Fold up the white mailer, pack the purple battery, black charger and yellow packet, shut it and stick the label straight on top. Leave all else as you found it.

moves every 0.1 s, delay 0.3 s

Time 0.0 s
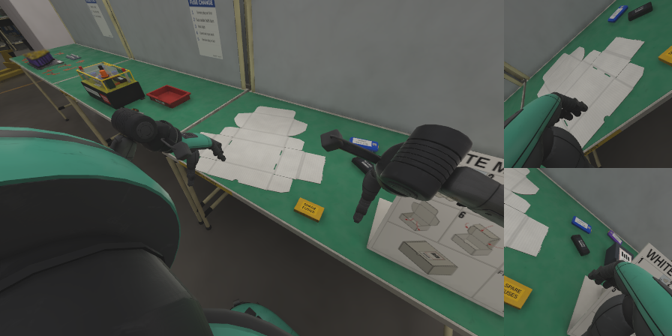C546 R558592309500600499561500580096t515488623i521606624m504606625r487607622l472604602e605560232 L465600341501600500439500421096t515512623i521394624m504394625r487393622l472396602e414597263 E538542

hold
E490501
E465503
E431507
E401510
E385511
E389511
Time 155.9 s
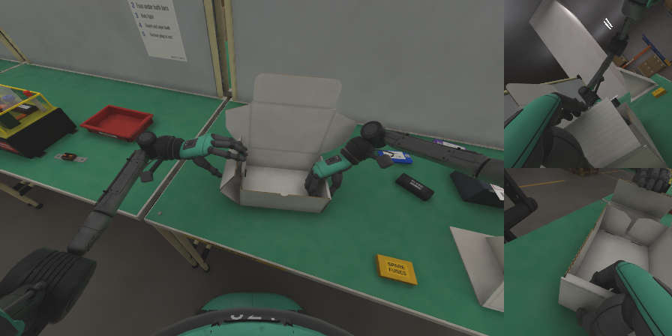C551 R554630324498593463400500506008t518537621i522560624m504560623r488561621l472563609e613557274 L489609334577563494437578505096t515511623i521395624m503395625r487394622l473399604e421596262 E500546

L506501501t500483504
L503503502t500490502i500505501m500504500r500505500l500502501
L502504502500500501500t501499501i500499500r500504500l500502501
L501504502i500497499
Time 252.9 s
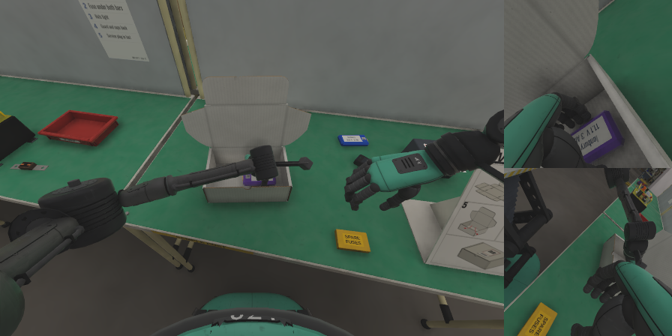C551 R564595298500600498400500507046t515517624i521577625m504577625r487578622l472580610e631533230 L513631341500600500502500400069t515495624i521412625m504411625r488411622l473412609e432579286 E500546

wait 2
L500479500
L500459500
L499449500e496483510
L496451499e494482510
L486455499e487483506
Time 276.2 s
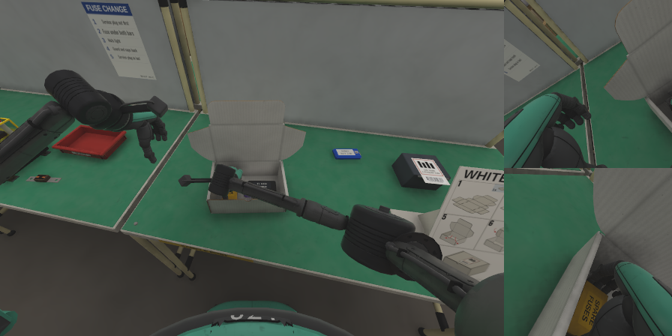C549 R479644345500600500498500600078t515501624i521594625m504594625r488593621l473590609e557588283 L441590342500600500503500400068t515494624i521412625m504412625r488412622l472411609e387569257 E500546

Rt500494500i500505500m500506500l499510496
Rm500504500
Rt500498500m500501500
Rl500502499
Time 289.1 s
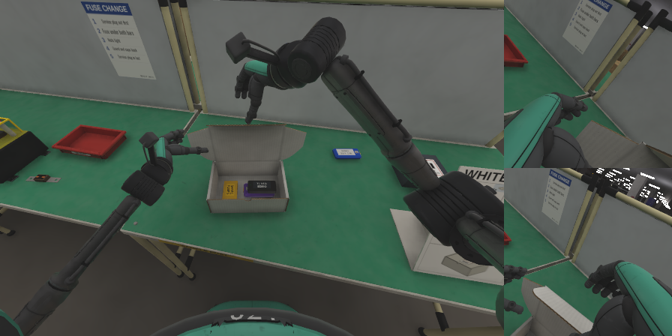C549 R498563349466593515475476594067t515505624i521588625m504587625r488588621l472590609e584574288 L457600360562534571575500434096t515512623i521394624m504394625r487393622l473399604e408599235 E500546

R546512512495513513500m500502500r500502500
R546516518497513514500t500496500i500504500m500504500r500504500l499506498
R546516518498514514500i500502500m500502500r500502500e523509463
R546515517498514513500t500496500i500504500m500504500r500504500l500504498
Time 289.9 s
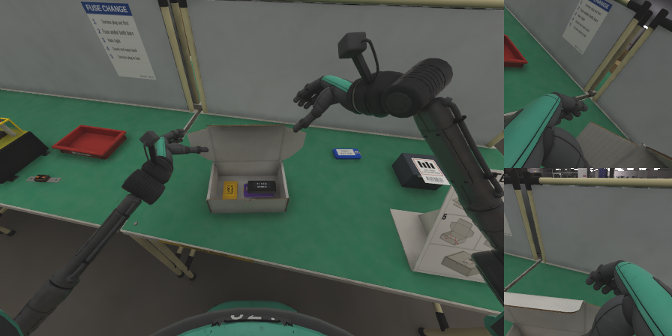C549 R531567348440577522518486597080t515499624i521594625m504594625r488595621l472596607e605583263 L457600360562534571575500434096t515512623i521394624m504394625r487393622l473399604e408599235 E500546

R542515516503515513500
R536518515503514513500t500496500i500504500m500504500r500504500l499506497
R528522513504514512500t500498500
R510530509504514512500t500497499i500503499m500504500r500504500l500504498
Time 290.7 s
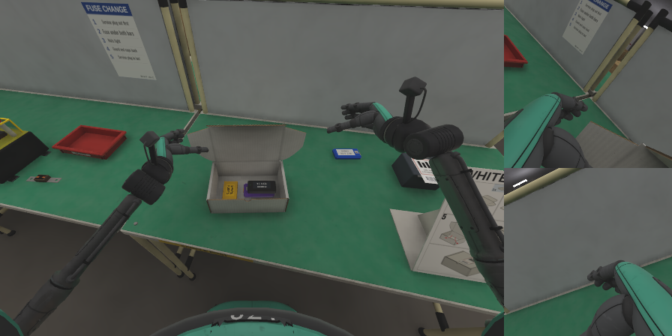C549 R561582362430548553559496581096t515491624i521603625m504602625r488603621l472601604e600596241 L457600360562534571575500434096t515512623i521394624m504394625r487393622l473399604e408599235 E500546

R453525495503506504500e451514487
R469513496502503502500e475506493
Re493502498
hold
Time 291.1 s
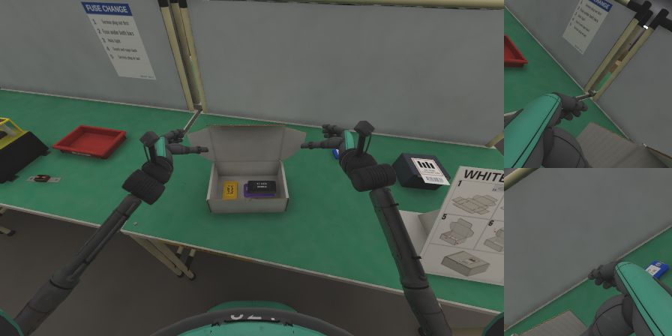C549 R547598362434537566571499571096t515489623i522606624m504605625r487606621l472603603e576608234 L457601360562534571575500434096t515512623i521394624m504394625r487393622l473399604e409599235 E500546

hold
hold
hold
hold
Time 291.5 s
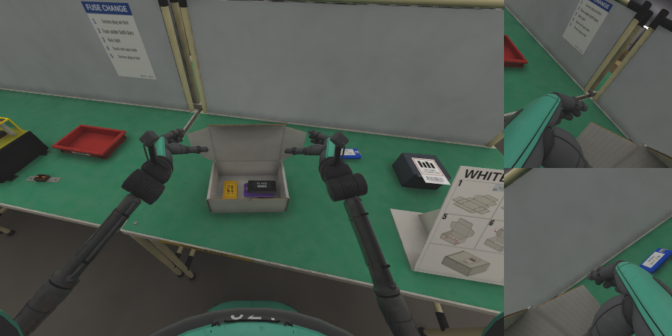C549 R539601361436534568573500569096t515488623i521604625m504606625r487607621l473601604e569610232 L457600360562534571575500434096t515512623i521394624m504394625r487393622l473399604e408599235 E500546

R500500500
hold
hold
hold
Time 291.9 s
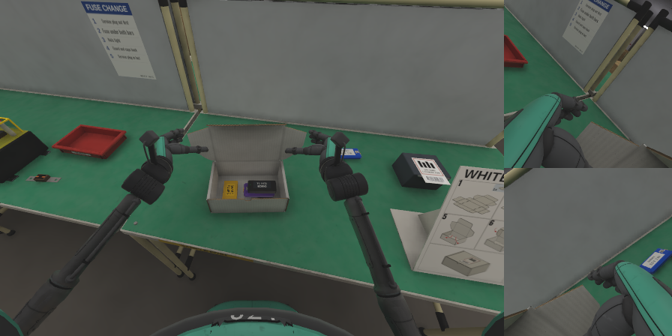C549 R539601361436534568573500569096t515488623i521604625m504606625r487607621l473601604e569610232 L457600360562534571575500434096t515512623i521394624m504394625r487393622l473399604e408599235 E500546

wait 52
R499500499 L502500499
R492499495500501500500e499500497 L510499494e503501498
R485499491e500499495 L519499489e508504496
R483499489e502499495 L520500488
R485499489e505499495 L516500489
R486500486500499500500e509499492 L514501486500501500500
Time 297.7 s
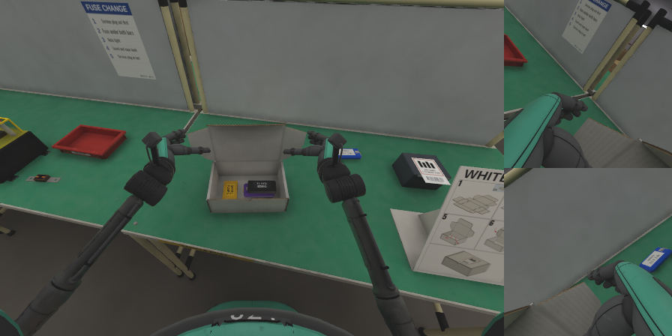C549 R537601360436535569573500568096t515488623i521604625m504606625r487607621l473601604e569610231 L460600359562534571575500434096t515512623i521394624m504394625r487393622l473399604e409599235 E500546

R484500480500496500500i500498501e509498487 L516500480500504500500i500504502
R481500473498490498500i501494502e521495486 L520500472498510502500i500508503
R479500468496485496500i501491504e535490491 L522500468495515504500i501512505m501502501r501503501
R482500471494483494500i500491503 L521502471494518506500i500512504r500501500
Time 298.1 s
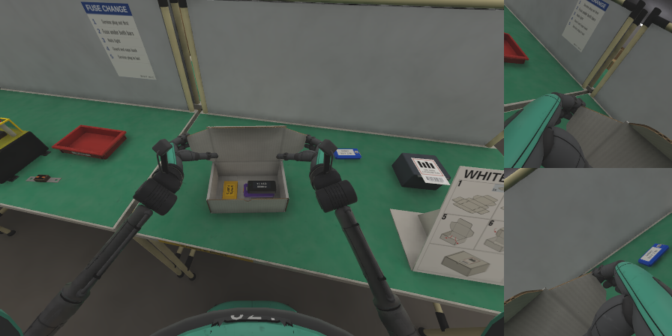C549 R532601355437535569574499568096t515488623i520612621m504608625r487607621l473601604e571609228 L465600353561534571576500435096t515512623i520386621m504392625r487391621l473399604e412602232 E500546

R483500476494483494500i500493503 L519501477494518507500i500506502
R485499485495486494500i500494502 L515500485494513507500i500503501
R489499491496491494500 L510499491495508506500i501500500
R494499496497495495500 L504499496497505504500i500499500
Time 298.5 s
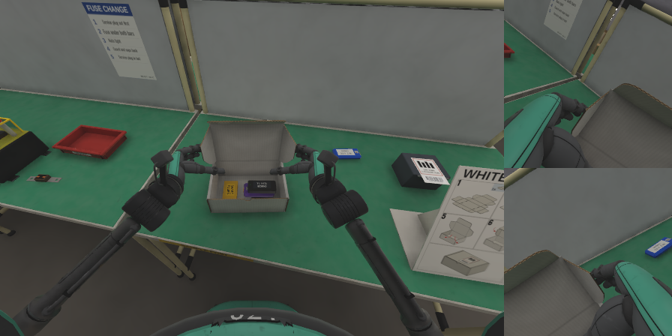C549 R524601342427543554559499581096t515488623i521606624m504606625r487607621l473601604e582606224 L474600341571542556561501421096t515512623i521398625m504394626r488393622l473399604e404596229 E500546

R501498498498496497500t500502501i501495502m500497500r500497500l499502499 L498499498498504503500t500498501i500502501m499503500r500503500l499499499
R514498501498494497500 L485498501497505506500
R527498504498493497500t500504501l499500500 L472496504495507509500t500495502l499500500e466458512
R533498505499492497500t500504501i500499500r500494500l500498501 L465496505494509511500i501500500r500503500e462447512
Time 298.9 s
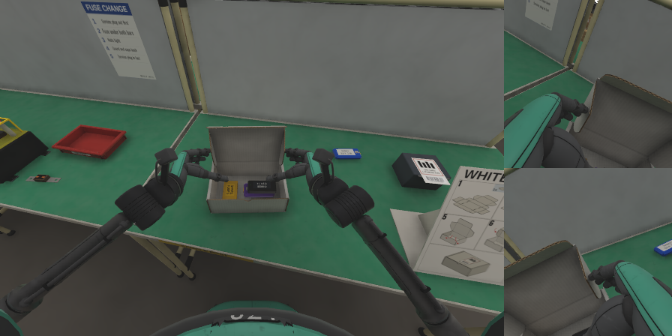C549 R521601338425551543550500587096t515488623i520604625m504606625r487607621l473601604e591603228 L477601336573551545552500415096t515512623i521397625m505394626r487393622l473399604e397590232 E500546

R533498506499491496500t500507502i500499500m500498500l500497501 L465496507495510511500t500493502i500501500m500501500r500505500l500501500e468446510
R532499509498490496500t500507502m500497500r500494500l500498501 L467497511495511511500t500493502i500502500m500503500
R530497513498489495500t500507502i500501500 L469496515495513511500t500493502i500502500r500504500l500501500
R526497518498487495500t500506501i500501499m500498500 L473496521496514510500t500494501
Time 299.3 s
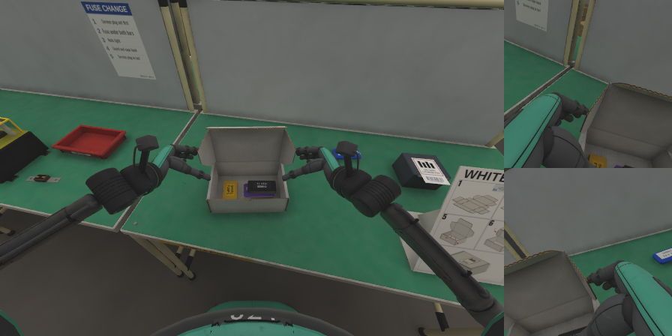C549 R531601339424555534540500591094t515492624i521598627m504604625r488601622l472599605e604594231 L465600337570563533543500410093t515507625i521401626m504397626r487398622l472401605e385575236 E500546

R521497523498485494500t500496499i500507498m500498500r500498500l499500500 L479496525497516508500t500502499i500494498m500503500r500504500l499499500
R518496527498484494500t500497498i500502498m500495500r500498500l500499500 L484496528498517507500i500498497m500504499
R514496529499484494500t500497498i500499499 L488496530499518506500t500503498
R509496529500483495500t500501499m500496500l500501499 L494497530500519503500t500500499i500499498m500504500
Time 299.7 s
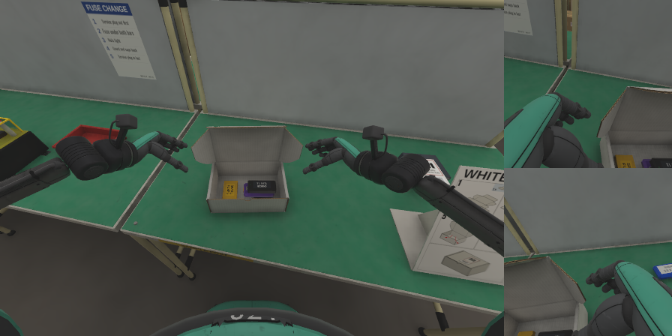C549 R543600345424562519524500597083t515500626i521596627m504601625r488597621l472596606e619577239 L453599344565575516524500403081t515499626i521408628m504399626r487402622l473406607e378559242 E500546

R504497528500483497500t500503500i500496500m500495500r500497500l500501500 L498498529500519499500t500498499i500500499m500505500r500503500l500502501
R498498528500483500500t500503500i500498500m501500500 L503500526500516493500t500496500i500503500
R493500526499484504500t500513501i500494501m500497500 L508501521499513488500t500489501i500508501
R487502522499486509500t500501500i500499500 L511503516498510485500t500498500i500502500
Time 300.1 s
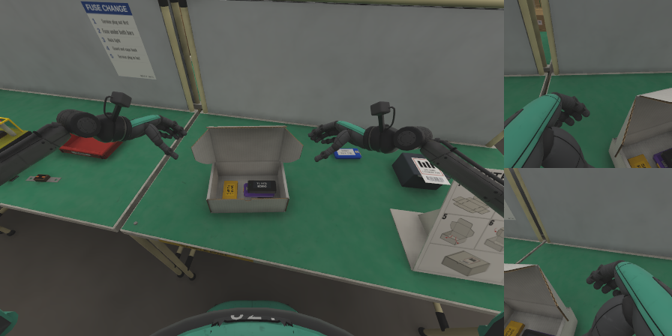C549 R549599356427568500500500600083t515497624i521596626m504596625r488596621l473592608e619572252 L449598356562579498498500400082t515502625i521405625m504404625r487405622l472404607e383564253 E500546

R484503517498489511500t500508500i500496500m500497500 L512503512498508485500
R488502509499494508500t501521499i500489500m500493500 L508502507499504490500
Rt500499500i500501500m500499500
R501500499500500500500t500492499i500503499m500501500
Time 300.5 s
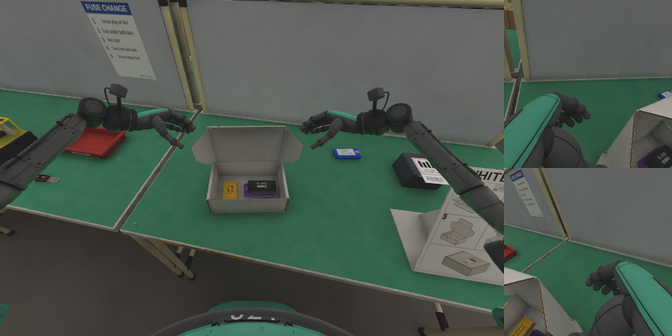C549 R545599366423561482477500597073t515504625i521592626m504592625r488593621l473594608e607577267 L453598364573566484480500402072t515495625i521410626m504408625r488408622l472406608e393572264 E500546

L500499498500500500500
Rm500502500
Ri500501500
R500500500t500499500
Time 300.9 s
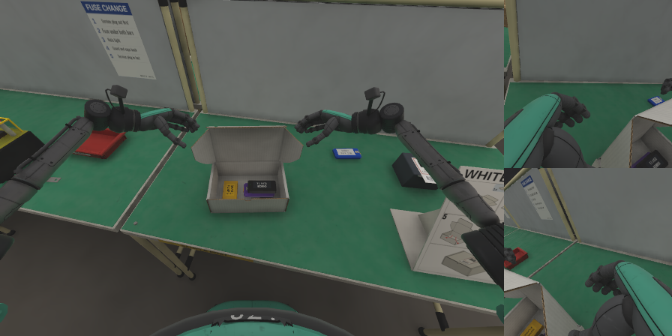C549 R543599367421557478474500596070t515506625i521590626m504591625r488593621l473594607e602579272 L454599365577562482477501403075t515498624i521408625m504408625r488408622l472406608e397574268 E500546

hold
R492500499501499498500 L507500500500501500500
R479501499502497496500 L522502500501503500500
R469501499502494498500 L532502499501505498500
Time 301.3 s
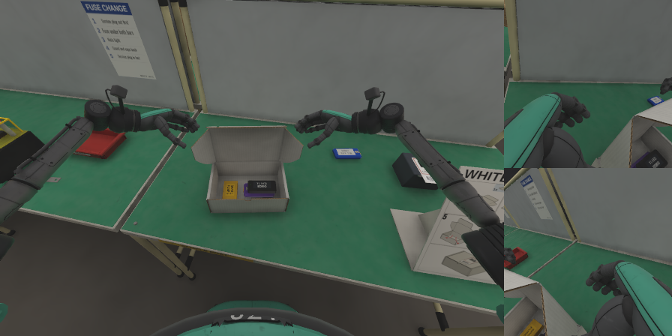C549 R543599367421557478474500597075t515502624i521592625m504592625r488593621l473594607e602579272 L455599365577561482477500403075t515498624i521408625m504408625r488408622l472406608e397574267 E500546

R467500498501493502500e487502510 L533501498500507495500
R469500496500493505500t500504500i500498500m500499500r500497500l500498501e486503509 L530500497499507494500t500497500i500502500m500501500r500502500l500502501
R473500496500494506500t500510501i500495501m500498500 L527500497499506494500t501488500i500506500m500503500
R480500493501494504500t501518500i500491500m500495499r500498500 L521500494501506496500t502478499i500511500m500506500
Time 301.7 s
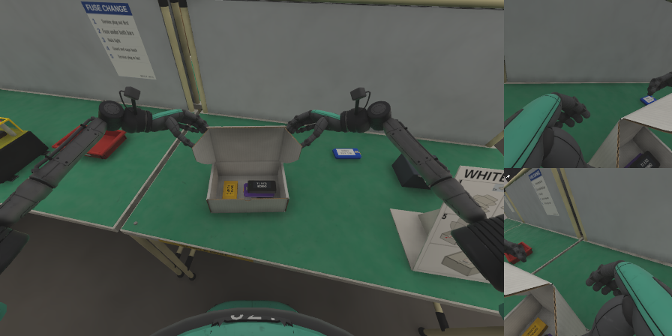C549 R534600367424560475468499595076t515501624i521592625m504592625r488593621l473594607e599579274 L464599365577560478472502404075t515498624i521408625m504408625r488408622l472406608e400576270 E500546

R489501489503494501500t501501500i500499500m500499500 L511502489504506499500t501499500i500499500m500501500
R496502486506495500500t501499500i500499500m500496500r500496500l500496501 L504502486507505501500t500501500i501500500m500504500r500504500l500503501
R499503484508497499500 L501503484508503501500t500507500i500498500l500502501
R501504483510498499500t501499500i500496500m500495500r500495500l500496501 L501504483510502501500t501501500i500504500m500505500r500505500l500505501e487504482
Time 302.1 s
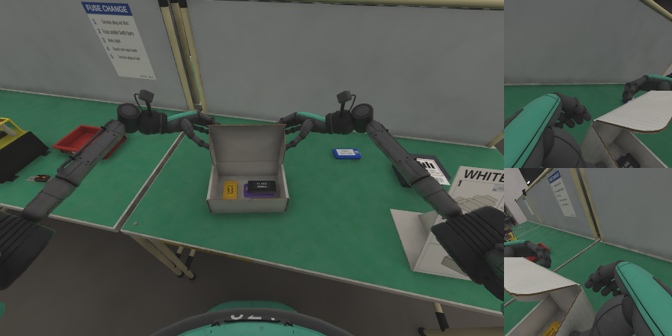C549 R524600364423555468459496591060t515512625i521585626m504589625r488590621l473592608e594581277 L474599363578555471463504407058t515487624i521416625m504412625r488409622l472408608e406579273 E500546

R501505481512499499500t501505500i500498500m500499500r500496500l500497500 L500505481512501501500t501492500m500501500r500505500l500505500
R501507480513499499500t502520498i500491499m500497499l500498500 L500508480513501502500t501491500m500499500l500504500
R500509480514498499500t503536493i500483498m500492499 L501509480514502502500t501490500i500503500m500501500r500505500l500502499
R500511481515498498500t503527495i500486499m500493499r500497500l500497500 L502511481515502502500t501502500i500501500r500499500l499496498
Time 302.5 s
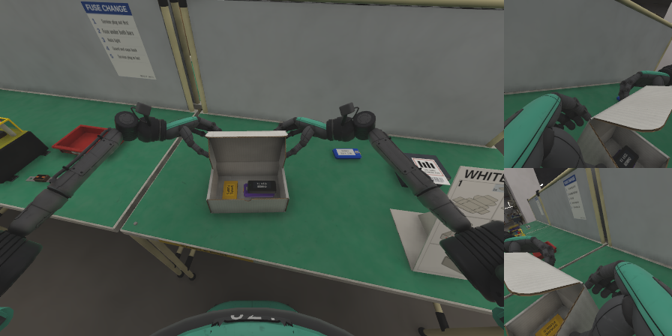C549 R524602357425560472455485588063t514507624i521585626m504585625r488586621l473587609e596583272 L474601356576560475458516410063t514493624i521415625m504415625r488414622l473413610e403581268 E500546

R499513482516498498500t501513498i500486499m500492500r500495500l500495500 L502513482516502502500r500499500
R499516483516498498500t500497502m500494500r500490500l500490500 L502514484516502502500t501504500l499495498
R499518484516498498500t500491503i499492500m500497501r500490500l500491500 L502515485517502503500
R499518486516498498500i499495500m500500501 L502515487516502503500l499496499
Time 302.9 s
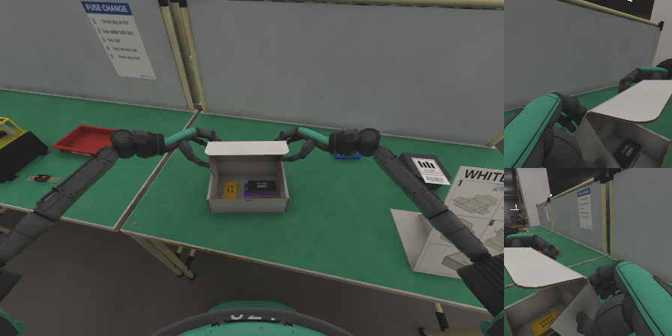C549 R524605350427567485453467582031t515533621i521580625m504578624r488583621l473584609e601588262 L474605348574566488456533416057t514488624i521417625m504416625r488417622l473419611e399584258 E500546

R499519488516499497500 L502515489515502502500t502499500
R504510490512501494500t501500500i500499500r500501500l500501500e507500483 L500513494512501501500t502498500
R512494491506504489500t500504499i501500500m500499499r500503500l500502500 L498508500t502497500
R514476486502506486500t501503499i500501499m500500499r500504500l500503500 L497505504t502501500i500496500m500497500r500496500l500495499
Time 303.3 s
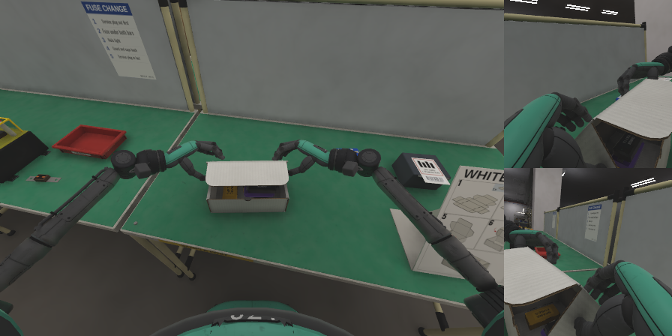C549 R524612345429570500450449570036t514525624i521576626m504575625r488572621l473574609e601592253 L475612343571571502452550428061t514493624i521417625m504416625r488416622l473417611e398588249 E500546

R508461477500507486500t501501499m500501499r500504500l500503500 L498504505
R494457471499506487500t501500500m500501500r500501500l500501500 L499506505t501505500i500494500m500495500r500494500l500493498
R479461471498506487500t500498500i500501500m500502500r500501500l500502500e513480505 L501507505
R465474480498505489500t500489501i500507501m500507501r500506500l500507500 L502508505t500505500i500496500m500496500r500496500l500495498
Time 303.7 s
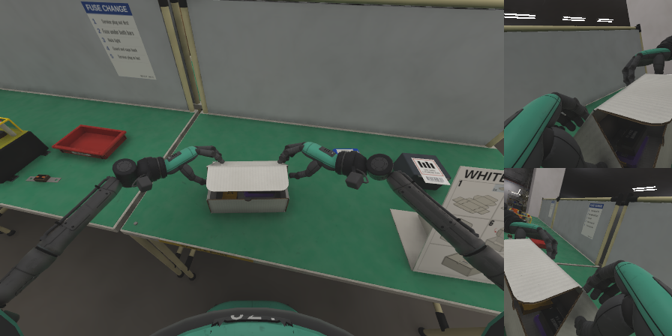C549 R528607339442580511446452569034t515527623i521577625m504575624r488575621l473576609e609587246 L474615343570571508452555432062t516492624i521415625m504415625r488415622l473414610e401591245 E500546

R453489491498504491500t500482501i500512501m500513501r500512500l500513499 L502508505t500505500i500497500m500497500r500497500
R445500498498502492500t500482501i500511500r500512500 L502509504500500501500i500497500
R442503500499501493500i500505500m500506500 L501507502t499502500i500499500
R455502500500501495500t500494500 L501507500t496502500l499497499
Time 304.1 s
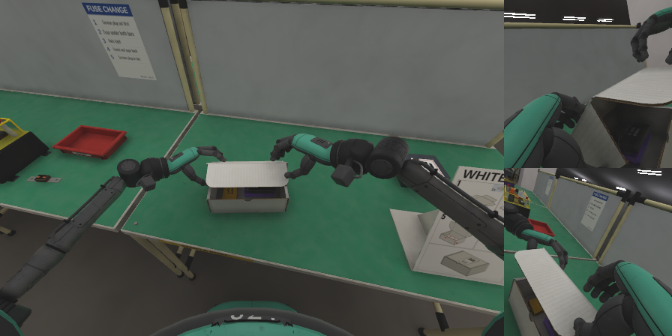C549 R519595329458590513444463574044t515521624i521581625m504580625r488579622l473582610e615579249 L474618346570571508452555432074t516498624i521409625m504410625r488409622l473409608e403593248 E500546

R478501500t500496500l500501500 Li500502500
R496501501500500499500t500498500 Lt493503500
L503506500t492504500i500503500
Lt491504500i500503500
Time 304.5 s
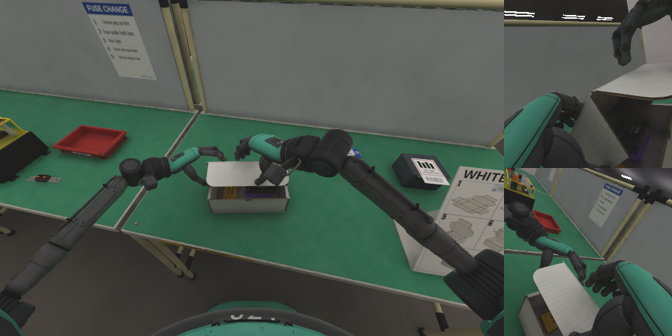C549 R499595329466593512442469576067t515506624i521589626m504588625r488589622l473590609e597590263 L474619346570571507451555432075t520497624i521406625m504409625r488408622l473409608e404593249 E500546

R500508500501500500500 Li500503500
R498521499 L502507500501500499500t490504499
R498530502503500500500 Li500503501
R500529509505500501500 Lt494500500i500505501m500502501r500504500l500503501
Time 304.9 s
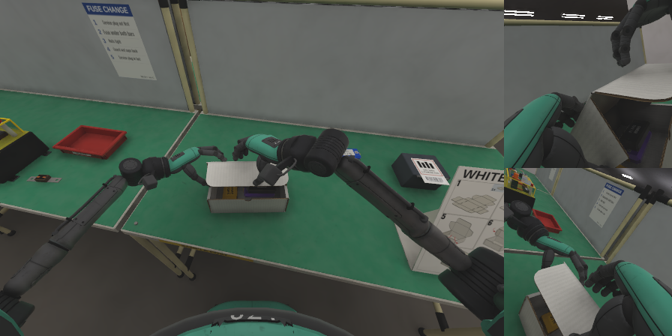C549 R498596329467593513442469576069t515505624i521589626m504588625r488589622l473591609e596591264 L474619347569572507451554432074t519497625i521407625m504409625r488408622l473407608e403593249 E500546

R501523515505500500500 Lt496502499i500499500m500499500r500500499l500499500
R500518520t499501500 Lt495502499m500499500r500499500
R500513521497500500500t498502500 L502507502t495503499r500498500
R501510518490500500500t498507500i500498500m500499500r500495500l500496501 Lt493504499
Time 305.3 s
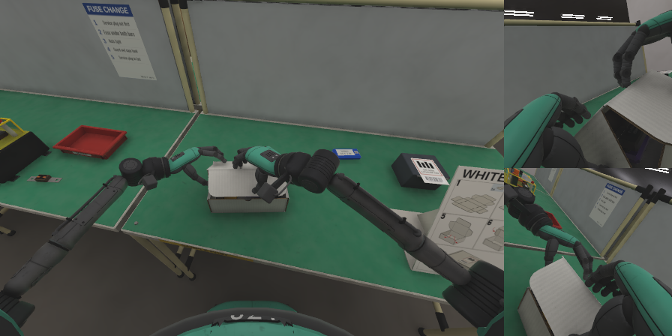C549 R498606331466592517442465574070t516504624i521590626m504588625r488589622l473591609e596593259 L474619347570572507451554432071t518496625i521411626m504409625r488410622l473409609e403593250 E500546

R501508515485500500500t498510500i500496500m500498500l500495501
R500507515484500500500 Lt492504499
R500509511488500500500 Lt491504499
R500512504 Lt491504499
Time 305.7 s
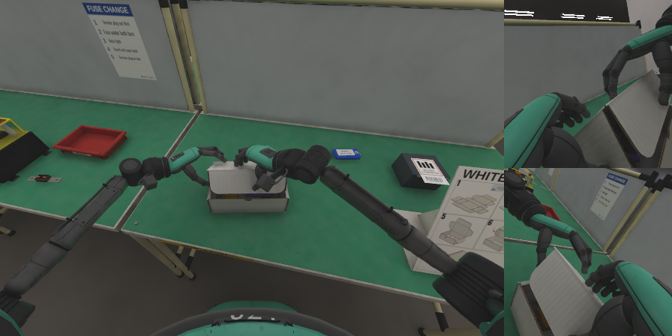C549 R497611337466594510442471576072t517503624i521590625m504588625r488587622l473589609e594593263 L474619346570572507451554432073t519496624i521408625m504408625r487408621l473408608e404593250 E500546

R501515498500500499500 Lt490504499
R501517495502500499500
R501517493503500499500t498505500i499499500 Lt489504499
R501517492502500498500t498503500i499500500m500498500
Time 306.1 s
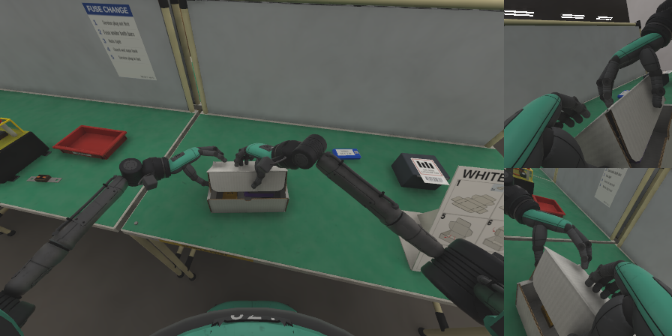C549 R497614339465594498443480579070t517504624i522589625m504588625r488584622l473586610e591591268 L474619347570571507451554432074t518497624i521408625m504408625r487408621l473408608e404593250 E500546

R501514491504500498500t498502500m500498500 L499501501t489505499
R500510490508501497500 L494492500t488505499
R499507488511501496500t497505500r500499500 L483481499
R499504487513501496500t498508500i500496500m500494500 L468472496t501500500
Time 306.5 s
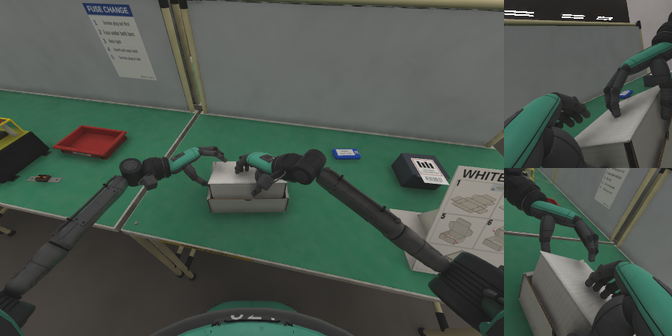C549 R498619336466594504443476579072t518504624i521590625m504591625r488585622l473586610e592593263 L474619346570571506451554432074t517497624i521408625m504408625r487408621l473408608e404593250 E500546

R500503485514502496500r500499500 L468477494t507497501e481486492
R500503485514502496500 L483488496t508497501
R500507487512503497500t499495500i500498500m500499500r500504500l500504499
R501515489507504497500l500503500
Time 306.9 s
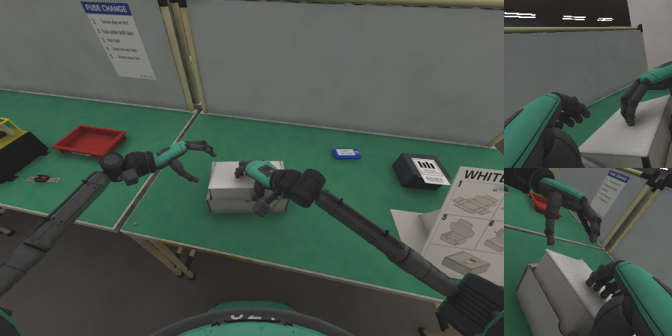C549 R498620332470593522444464575067t516509624i521590625m504590625r488585622l473586610e593596254 L465611345570571508451555432078t508501624i521408625m504408625r487408621l473408608e399590246 E500546

R501521490503504498500i501498501r500504500 Lt501499500
R500522493501504499500m500499501l500501500
R500518495501503500500t500499500i501497501l500501500
R500514497i500497500
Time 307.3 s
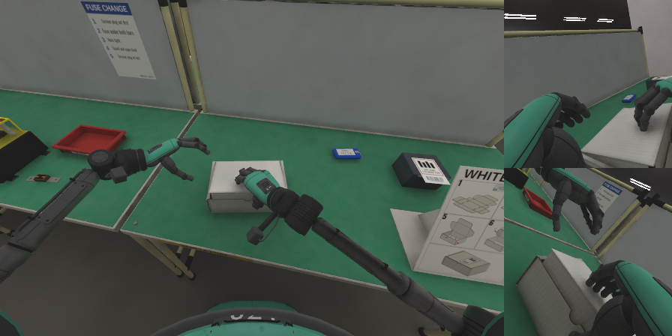C549 R498624328475590536446456572069t515507624i521590625m504590625r488588622l472589609e592601244 L463609344570571508451555432076t514499624i521408625m504408625r487408621l473408608e396587245 E500546

R501509499i500497500m501497500l500501500
Rm501496500
Rm501494500
Ri499496500m501493500
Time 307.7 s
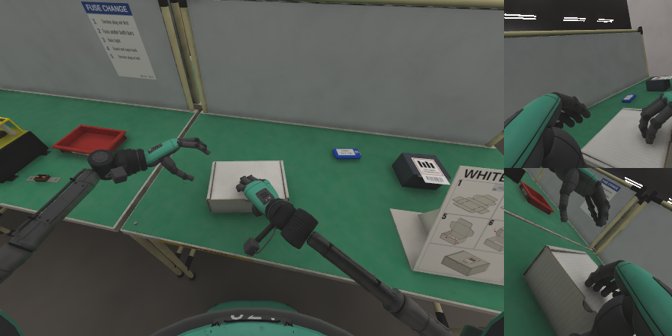C549 R498630327476589539449454572070t515505624i521589626m503592625r488589622l472590609e589603238 L463609344570571508451555432075t515498624i521408625m504408625r487408621l473408608e396587245 E500546

R500506500
Rm501492500
R501503499 L500499501499499500500t500498500i500502500m500502500r500502500l499500500
R502483498m501491500 L500498501493496498500t501494500i500503500
R505462500i500496500 L501496501487494495500t500499500i500502500
R516454512499500499500i500499500m500499500 L503495501485492494500l500499500
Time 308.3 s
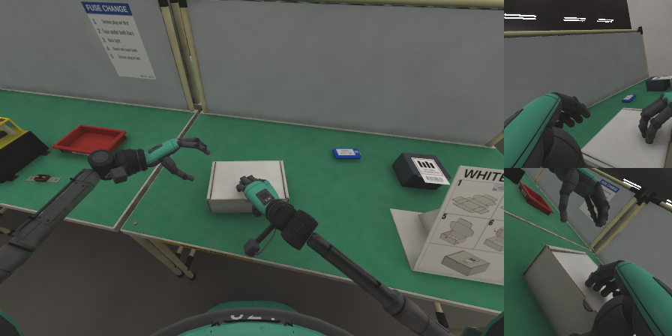C549 R498630327476588540449453572070t515505624i521589625m504592625r488589622l472591609e589603237 L463609344570571508451555432075t515498624i521408625m504408625r487408621l473408608e396587245 E500546

R528463523i500502500m500504500 L504495501485491494500t500499500i500503500m500503500r500503500l500501500
R537474532498500500500 L505495502484491495500t500495500m500501500
R540480536i500502500m499503500 L505495502484492495500t501484500i500508500m500504500
R541483538499499500500e528470522 L506495502484492494500t500496500i500502500m500501500
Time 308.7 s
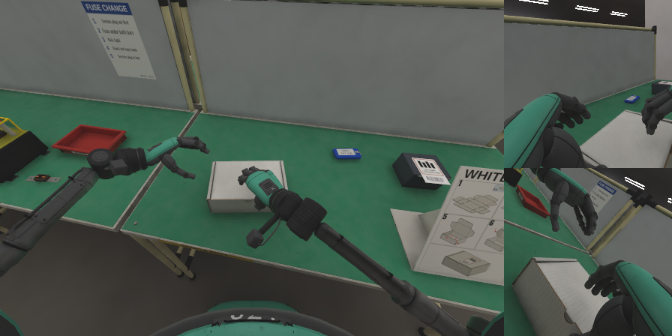C549 R501618328477589538448455573065t515505624i521586625m505583625r488589622l472591609e593601242 L463608344574568503460547421070t515495624i521411625m504410625r488410621l472410609e394585245 E500546

R540483537499499499500e525469520 L506496501484491494500i500502500m500503500r500503500l500503500
R538478536498500499500m500501500 L507495501484491494500m500503500
R536473534 L508495501485491494500r500503500
R533468532498500499500 L508496501484491494500m500502500
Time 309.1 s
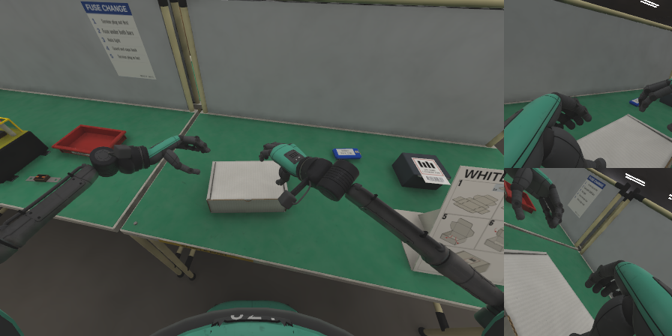C549 R517609342477590536448457573068t515505624i521588625m504588625r488589622l472591609e604590252 L466605345579561497474529408055t515485624i521417625m504413625r488412621l472411609e391581246 E500546

R530463530497500499500 L509497501484492495500t500498500i500503500m500502500r500503500l500503500
R527459529497500499500 L509497501484492495500t500495500m500501500r500503500
R525457527497500499500 L509497501484491494500t501481498i500510499m500505499r500503500
R524456526497499499500 L510497501484491494500t500498500i500502500m500501500e498492508
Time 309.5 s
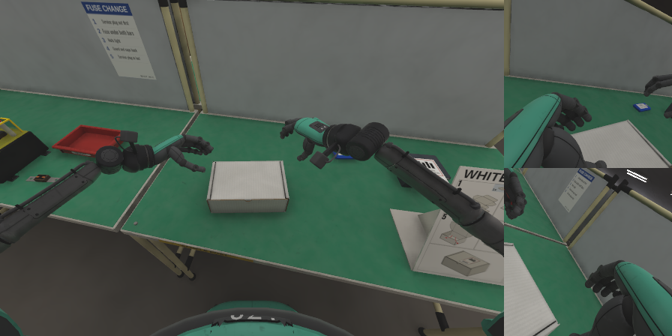C549 R533598357479592534447460574068t515505624i521588625m504588625r488589622l472591609e611578260 L469604345585553494488508401059t515490624i521416625m504416625r488416621l472414609e389577248 E500546

R522459524497499499500 L511498501484491494500t501487498i500508499m500506499r500504500l500503500e499493508
R514474515 L511498501484491494500t499506501i500499501m500503501
L512499501484491494500l500503500
R500499500 L513499501485492494500
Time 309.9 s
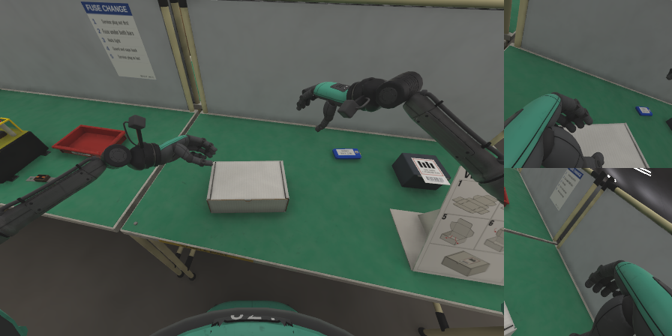C549 R544581369480593530446464576068t515505624i521588625m504588625r488589622l472591609e611569269 L474602345590544493499485401042t516478624i521423625m504419625r488419622l472417609e388574251 E500546

L513499500484492494500t500500501i500502500m500503500r500503500l500504500
L513499501484491495500t501495499m500501499
L514500501484491495500t501484497i500509499m500504499r500503500
L515501501484492494500t500495499i500503500m500502500
